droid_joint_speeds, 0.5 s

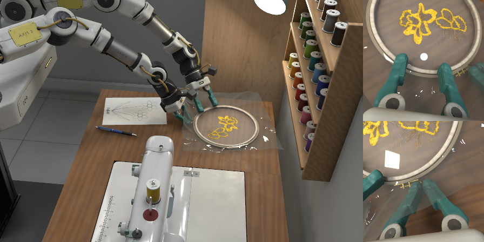R joints -57 83 -47 65 43 25 -151, 600 59 16, 54 -10 -84, -19 -98 0, 0. L joints 9 76 3 60 -112 -37 -111, 662 136 26, 48 -53 -70, -75 -66 0, 46. Torso joints 638. Camera 647 -1029 917, -5 77 -64, 100 9 3

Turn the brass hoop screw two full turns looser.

[-0.43, -0.34, 0.03, 0.76, -0.02, -0.38, 0.01, 0.44, 0.01, -0.10, 0.01, 0.12, 0.01, 0.01, -0.03, 0.37, 0.001]
